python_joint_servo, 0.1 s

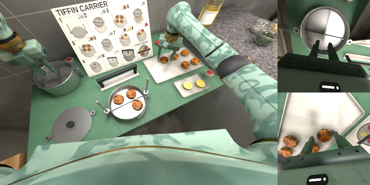R joints 74 25 -54 76 109 -133 -71, 589 -198 39, 0 0 -100, 36 93 0, 66. L joints 119 70 -109 107 129 -105 91, 464 378 115, 0 0 -100, 37 -93 0, 29. Torso joints 272. Base. Camera 157 -5 437, 46 -4 -89, -8 -100 0
right.servo_j([1.288, 0.445, -0.940, 1.327, 1.905, -2.325, -1.239])
right.gripper.move(0.066)
left.servo_j([2.081, 1.216, -1.899, 1.869, 2.254, -1.839, 1.590])
left.gripper.move(0.029)
torso.move(0.272)
base.move(0.000, 0.000, 0.000)

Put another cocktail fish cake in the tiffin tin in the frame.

right.servo_j([1.264, 0.437, -0.932, 1.315, 1.863, -2.299, -1.269])
right.gripper.move(0.063)
